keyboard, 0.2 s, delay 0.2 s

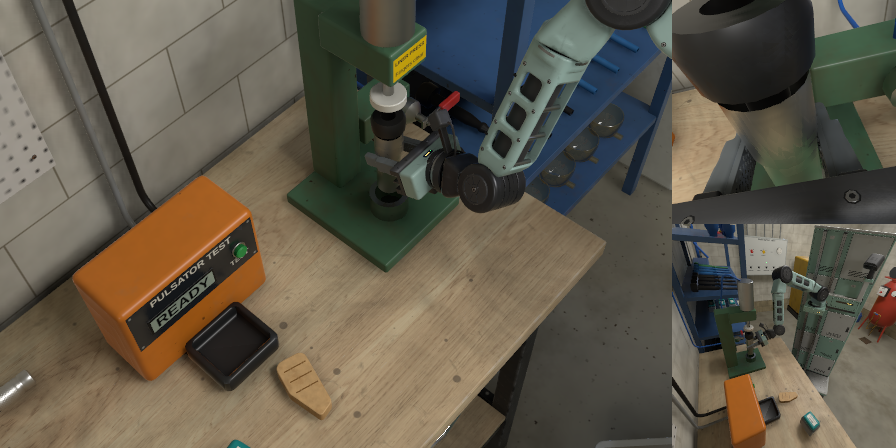R 20 1025 918, -68 35 64, 68 0 73, 41. Camera 1188, -4 80 60, 100 6 0

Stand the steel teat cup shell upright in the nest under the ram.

> a1 f19 x10
